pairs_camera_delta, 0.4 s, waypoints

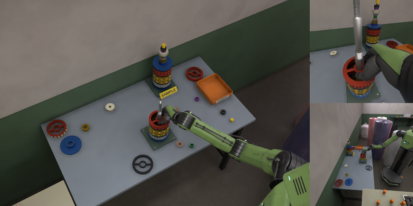R 27 82 1693, -56 46 69, 4 -81 58, 19, tips 15 24 124, 14 70 125, 7 45 63, -10 43 56. Base. Camera 1590, 2 -58 -81

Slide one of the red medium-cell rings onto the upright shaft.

position x=+0 y=+1 z=+0 rotation rx=+0.0 ry=-0.1 rz=+0.1 grip=+1 thumb thumb_x=+0 thumb_y=-2 thumb_z=+0 index index_x=+0 index_y=+2 index_z=+0 middle middle_x=+0 middle_y=-1 middle_z=+0 ring ring_x=+0 ring_y=-1 ring_z=+0 | base forward=+0 left=+0 turn_left=+0.0
